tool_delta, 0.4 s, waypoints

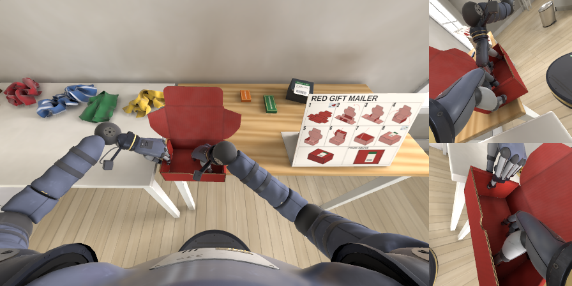R -52 613 313, 2 100 -1, -73 2 68, 67, tips 16 -12 123, 15 96 126, 7 43 74, -10 40 66, -21 40 59. L -199 577 309, 19 98 1, -98 19 0, 0, tips 16 -39 123, 17 -58 124, 7 -46 63, -10 -43 56, -22 -42 51. Base. Head 0 55. Camera 1430, 0 82 57, 100 0 0

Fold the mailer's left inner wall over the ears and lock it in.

R517518504502500500501t500500500i501500500m500500500r500500500l500500500 L501527500500501500500t502484494i501513495m500501500r500500500l500500500 B500500500 E500500
